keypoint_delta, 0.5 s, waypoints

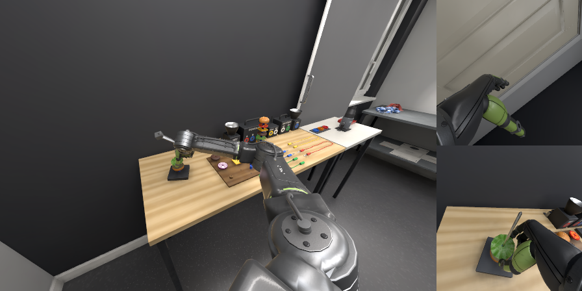R -189 436 573, -33 94 6, 10 -2 99, 32, tips 15 14 124, 15 76 126, 6 45 62, -10 42 56, -22 42 51. L -517 46 -37, -58 -12 81, 79 15 59, 96, tips 15 12 123, 21 -106 124, 4 -106 125, -13 -107 122, -28 -104 102. Base. Head -50 31. Camera 520, 0 52 86, 100 0 0

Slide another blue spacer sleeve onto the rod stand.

R682501512485499512521500527t500494500i500511500m500498511r500498509l500498507 L502500500499499500499499500 B500500500 E501500
